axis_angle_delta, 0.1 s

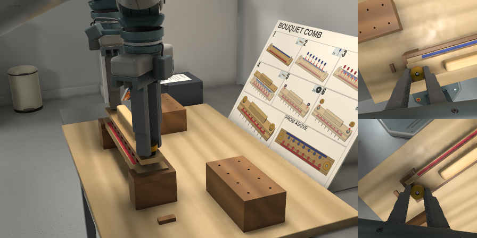R 478 -231 127, 0 0 -100, 72 69 0, 28. L 482 36 127, 0 0 -100, -16 -99 0, 28. Camera 273 -921 441, 33 88 -35, 93 -37 -3

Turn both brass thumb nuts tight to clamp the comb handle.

right position: 0.0 0.0 0.0; rotation: 0.09 0.11 -0.99 0.5; gripper: 4.2
left position: 0.0 -0.1 0.0; rotation: 0.09 0.11 -0.99 0.5; gripper: 4.2
